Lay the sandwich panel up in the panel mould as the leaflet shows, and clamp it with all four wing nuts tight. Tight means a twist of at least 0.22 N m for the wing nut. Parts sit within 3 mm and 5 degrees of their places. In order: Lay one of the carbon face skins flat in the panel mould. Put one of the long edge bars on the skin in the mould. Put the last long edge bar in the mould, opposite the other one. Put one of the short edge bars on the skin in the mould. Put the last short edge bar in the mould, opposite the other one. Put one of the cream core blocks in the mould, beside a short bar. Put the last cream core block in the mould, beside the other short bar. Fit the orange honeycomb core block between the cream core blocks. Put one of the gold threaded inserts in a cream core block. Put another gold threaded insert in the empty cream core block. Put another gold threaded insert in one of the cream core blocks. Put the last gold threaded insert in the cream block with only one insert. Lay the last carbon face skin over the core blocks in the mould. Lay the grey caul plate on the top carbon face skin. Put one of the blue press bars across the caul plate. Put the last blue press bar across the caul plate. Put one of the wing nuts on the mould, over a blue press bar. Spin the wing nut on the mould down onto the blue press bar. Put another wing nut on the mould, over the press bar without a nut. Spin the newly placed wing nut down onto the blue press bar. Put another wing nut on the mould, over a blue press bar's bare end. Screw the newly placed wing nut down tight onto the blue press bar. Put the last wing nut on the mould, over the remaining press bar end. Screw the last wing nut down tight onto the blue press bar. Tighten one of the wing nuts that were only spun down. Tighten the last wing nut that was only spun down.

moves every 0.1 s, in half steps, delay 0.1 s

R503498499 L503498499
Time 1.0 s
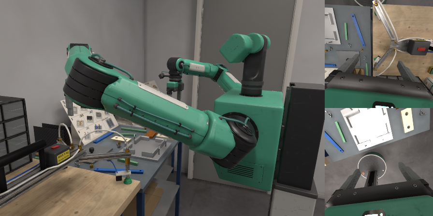C514 R517576543500600500545500589110e590536601 L425564459500600500455500411110e462525375

R515502506500502500500
R533510518500504500500
R557522533500508500500
R577538547500512500500
R589548553500514500500
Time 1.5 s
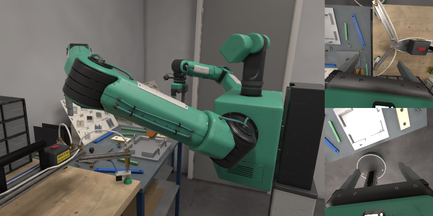C514 R525580548500600500549500587110e597539603 L425564459500600500455500411110e462525375

R593550555500514500500e616556509
R591548554500514500500
R589548553500512500500
R590550552501512498500
R592550553501514498500
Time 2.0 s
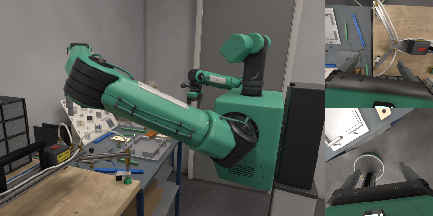C514 R549593564499600499559501581110e629556605 L425564460500600500455500411110e462525375

R589548553501514498500
R589548553501514498500
R589548553500514500500e610562437
R589548553500514500500e605562430
R579542548501512498500
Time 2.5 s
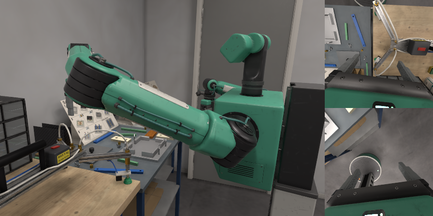C514 R573607578499600500569501572110e661573592 L425564460500600500455500411110e462525375

R564534537501508498500e566522445
R539520524501506498500e542500466
R519508508
hold
hold
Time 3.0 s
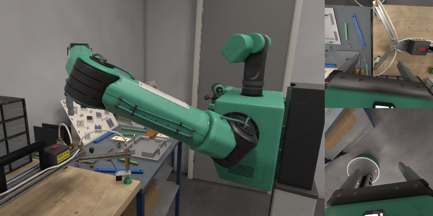C514 R585613586500600500573500568110e676579579 L425564460500600500455500411110e462525375

hold
L502498496
hold
R502496496
hold
R502496496
hold
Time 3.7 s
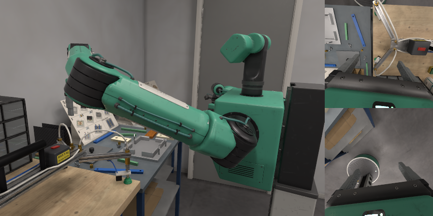C514 R585613585500600500573500568110e676579579 L425564460500600500455500411110e461525375

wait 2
R501494498 L502494496
R501486498e499488502 L502486496e499488502
R501478498e499476502 L501478498e499478502
R501470498e499466502 L501470498e499470502
R502464496e499462502 L502464496e499466502
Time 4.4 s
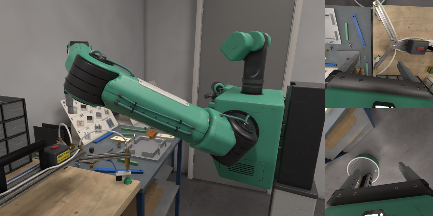C514 R585610586500600500573500568110e675577579 L425561460500600500455500411110e462522375

R500456496e498458504 L502456496e499460502
R500448496e496456503 L502450496e500456504
R501442498e495454504 L502444496e500454504
R501446498e496452503 L501446498e500454504
R501450498e498452504 L501450498e500454504
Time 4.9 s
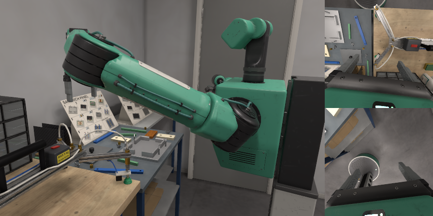C514 R585598585500600500573500568110e675567579 L425549460500600500455500411110e462511375

R501456498e499454502 L502458496e499458502
R501454498e499456502 L502454496e499458502
R501454498e499454502 L500454496e498456504
R501452498e499452502 L501452498e500454504
R502456496e499454502 L502456496e499458502
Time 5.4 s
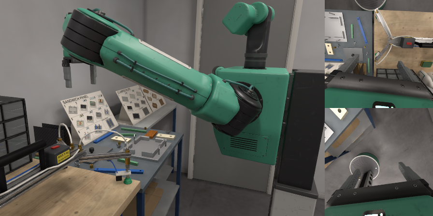C514 R585586585500600500573500568110e675555579 L425537460500600500455500411110e462499375

R502454496e499456502 L502456496e499458502
R502456496e499456502 L502456496e499458502
R501454498e498454504 L501454498e500456504
R501456498e498456504 L502456496e498458504
R501454498e496456503 L502454496e499458502
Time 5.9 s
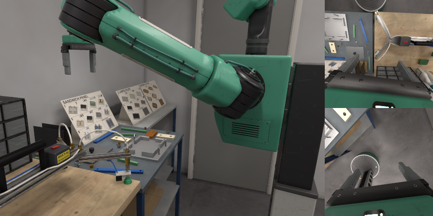C514 R585573585500600500573500568110e675541579 L425524460500600500455500411110e462485375

R502456496e499454502 L502456496e499458502
R500456496e499456502 L502458496e498458504
R500456496e499454502 L502456496e498458504
R501452498e498454504 L502454496e498456504
R501452498e499454502 L502454496e498456504
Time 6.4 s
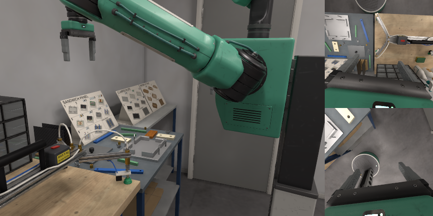C514 R585563585500600500573500568110e675531579 L425514460500600500455500411110e462476375

R501450498e498452504 L502452496e500454504
R502456496e499454502 L500456496e500458504
R502458496e499460502 L501458498e498460504
R502456496e499458502 L501456498e498458504
R501452498e498452504 L502452496e498454504
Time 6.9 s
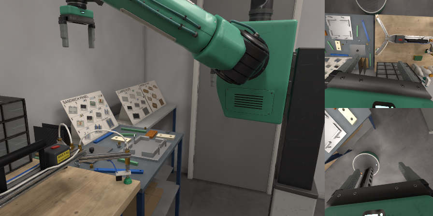C514 R585552585500600500573500568110e675520579 L425503460500600500455500411110e462465375

R501452498e498450504 L502452496e499456502
R502454496e498454504 L502454496e499456502
R502454496e498454504 L502456496e498456504
R502456496e499454502 L502458496e499456502
R499462497e499454502 L502462496e497460501
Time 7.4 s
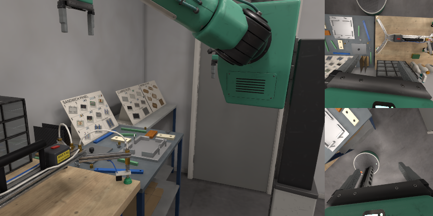C514 R585538585500600500573500568110e675505579 L425489460500600500455500411110e462450375

R499470497e500460500 L500470496e497466501
R502478496e499472502 L500480496e499478502
R502486496e499486502 L502488496e500490504
hold
hold
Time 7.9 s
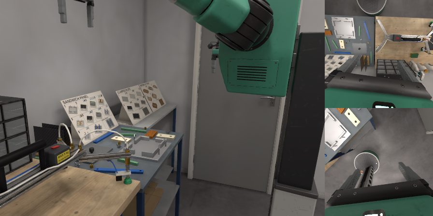C514 R585533585500600500573500568110e676500579 L425484460500600500455500411110e461445375

hold
B501499497
B505496488
B511491472
B517486456
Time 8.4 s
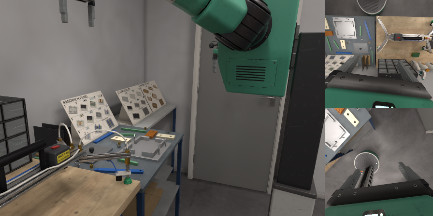C514 R587532586500600500575500566110e677499579 L425484464500600501453500412110e460445378

B522482443
B526479434
B528477430
B527477430
B524479435
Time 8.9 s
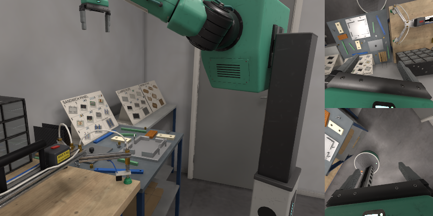C514 R613533601500600500588500548110e698499573 L427484518500600500434500425110e444445421

R505496491502500501500 B521482444
B516487457
B510492473
B505497487
B506498488
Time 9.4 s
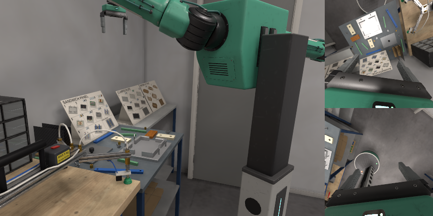C514 R635533606500600500594500533110e715500563 L438484554500600500423500436110e438445460

B513497475
B521495458
B527493445
B531490436
B534489431
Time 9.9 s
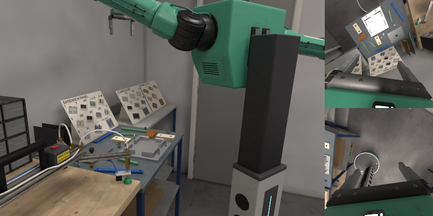C514 R647533606500600500598500520110e721499556 L446484581500600501415500447110e434445486

B534490430
B532491433
B528492441
B522493454
B515496469
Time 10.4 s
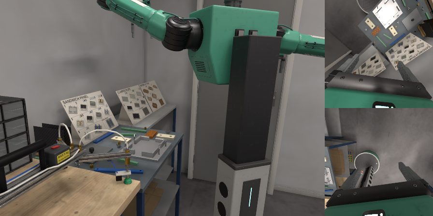C514 R672533605500600500600500497110e731500537 L470484628500600500405500468110e436445538

B507498485
hold
hold
hold
hold
